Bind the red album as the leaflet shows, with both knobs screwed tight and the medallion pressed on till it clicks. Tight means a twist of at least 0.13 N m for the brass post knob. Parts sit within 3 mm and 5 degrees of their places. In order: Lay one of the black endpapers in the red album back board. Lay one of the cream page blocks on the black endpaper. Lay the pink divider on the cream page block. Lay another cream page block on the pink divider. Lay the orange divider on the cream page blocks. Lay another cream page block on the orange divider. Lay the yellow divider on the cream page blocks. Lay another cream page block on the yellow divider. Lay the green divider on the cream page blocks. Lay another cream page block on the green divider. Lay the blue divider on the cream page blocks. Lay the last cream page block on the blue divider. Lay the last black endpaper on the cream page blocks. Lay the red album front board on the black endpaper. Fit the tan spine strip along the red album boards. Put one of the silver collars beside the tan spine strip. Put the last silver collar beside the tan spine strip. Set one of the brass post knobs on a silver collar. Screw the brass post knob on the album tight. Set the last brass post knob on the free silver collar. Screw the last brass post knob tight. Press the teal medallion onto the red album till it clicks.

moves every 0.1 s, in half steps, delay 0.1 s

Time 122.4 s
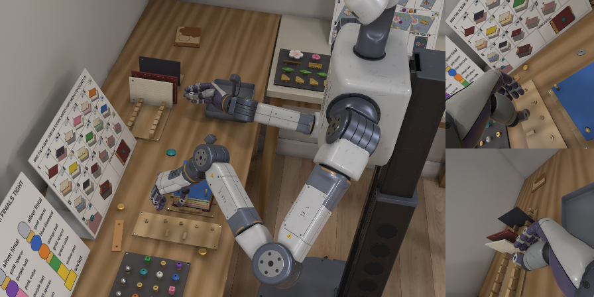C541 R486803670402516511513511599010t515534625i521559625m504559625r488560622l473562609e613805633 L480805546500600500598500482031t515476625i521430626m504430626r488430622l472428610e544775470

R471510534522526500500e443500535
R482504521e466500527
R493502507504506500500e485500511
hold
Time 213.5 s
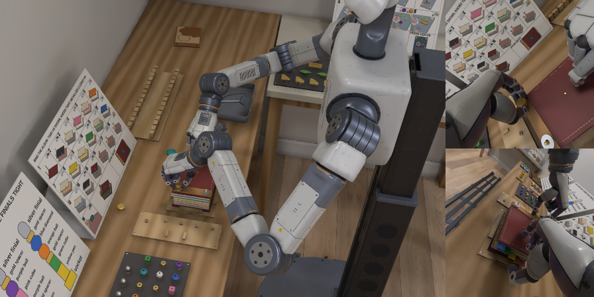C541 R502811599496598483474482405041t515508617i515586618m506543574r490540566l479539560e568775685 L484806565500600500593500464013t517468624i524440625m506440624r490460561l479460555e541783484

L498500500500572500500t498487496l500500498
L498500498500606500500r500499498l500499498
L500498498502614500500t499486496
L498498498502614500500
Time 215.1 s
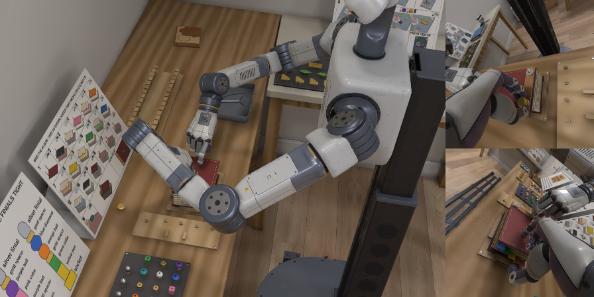C541 R502811599495598483474482405041t515508617i515586618m506543574r490540566l479539560e568775685 L484806565499600500414499449018t517471624i524438625m507437625r490458556l478459551e514761495

L500502498500386500500t499505500i500493500m500495500r500501504l500501503
L502500498502380500500t499503500i500496500l500501503e560516409
L502498500502380500500t499501500r500501506l501501505
L502500500502382500500l500501503
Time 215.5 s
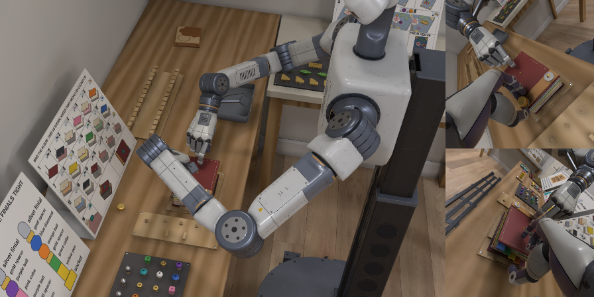C541 R502811599496598483474482405041t515508617i515586618m506543574r490540566l479539560e568775685 L484806564499600499466499406028t516475624i524431625m507432625r490459560l478460554e522764483

L502500502502384500500r500500504l500500503e560526453
L502500502502386500500r500500502l500500502e558542479
L502500502502386500500r500500502
L502500502500386502500
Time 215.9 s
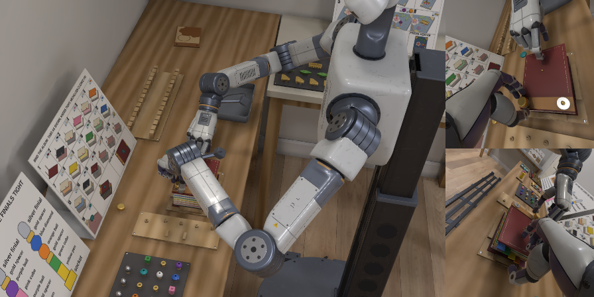C541 R502811599495598483474482405041t515508617i515586618m506543574r490540566l479539560e568775685 L484806564500600499541499409028t515475624i524431625m507432625r490460565l478460558e533769473

L500500502500384502500l501500501
L500500502500380502500
L500500502500380502500
L500500502498380500500
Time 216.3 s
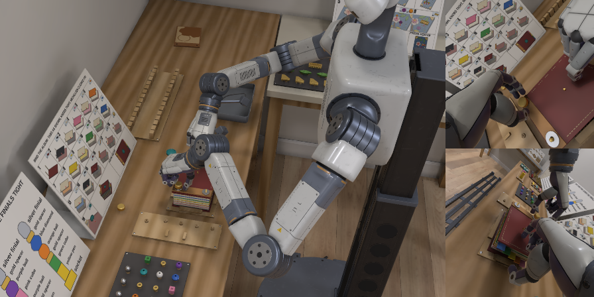C541 R502811599496598483474482405041t515508617i515586618m506543574r490540566l479539560e568775685 L484806564500600500593500464028t515475624i524431625m507432625r490460566l479460559e539779480

L500500500498380500500
L502500500496394500500t500495500i500505500m500504500
L504502502496436500500
L502502502496490500500i500505500m500504500
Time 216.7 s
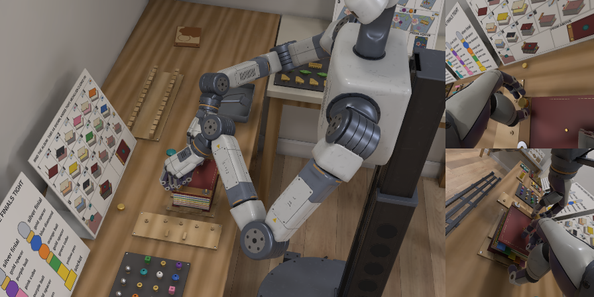C541 R502811599496598483474482405041t515508617i515586618m506543574r490540566l479539560e568775685 L484806564500600501593500536024t515473624i524434625m507434625r490460566l479460559e540790501

L500502498498552500500t500496500i500505500m500505500
L500500498500594500500t500498500i499501500m500501500e501468400
L500500498500616500500t501490497i499504498m500503498r500500498l500500499
L500500498500618500500t501481494i499507497m499506497r500500497l500500497
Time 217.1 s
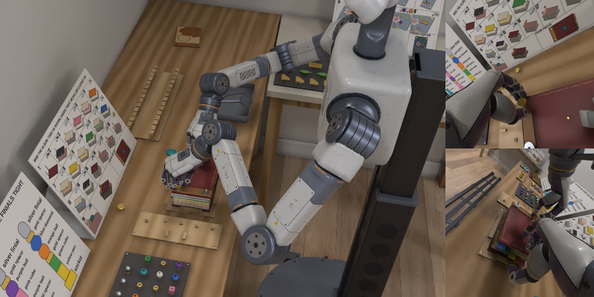C541 R502811599495598483474482405041t515508617i515586618m506543574r490540566l479539560e568775685 L484806565500600499600500500017t516470625i524438625m507438625r490460566l479460559e540788496

L500500500500620500500t501477491i499509496m499508496
L500498500502620500500t500480492r500500497
L498498500502618500500t500479492i498510497m500509497r500500497l501499498
L498498500502616498500t500480493l501499498
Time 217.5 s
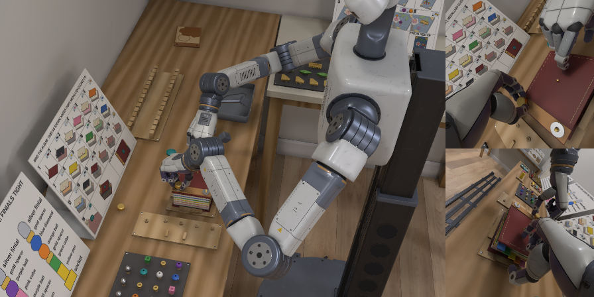C541 R502811599495598483474482405041t515508617i515586618m506543574r490540566l479539560e568775685 L484806564500600498570499429012t517466623i524439624m506439624r490460562l479460556e538776477

L498498500502614498500r500500497l500499498
L498498500502614498500l500500498
L498498500502616500500t499481493r500499497l500500498
L500498502502618500500
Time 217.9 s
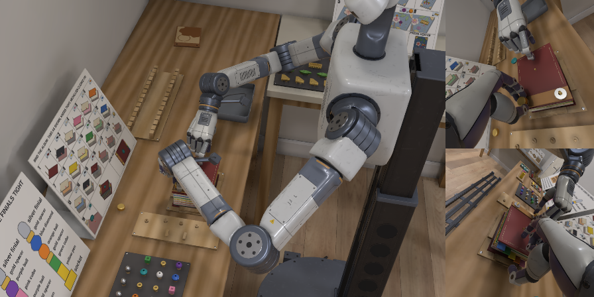C541 R502811599495598483474482405041t515508617i515586618m506543574r490540566l479539560e568775685 L484806564500600499501499400012t517467624i523439625m506439624r490460559l479459553e530767474

L500498502502622498500t499483494i499509497m500508497l500499498
L500498502500624498500r500499498
L500498502500622498500t498484494
L500498502500614500500t499488496i499506498m500506498r500499499
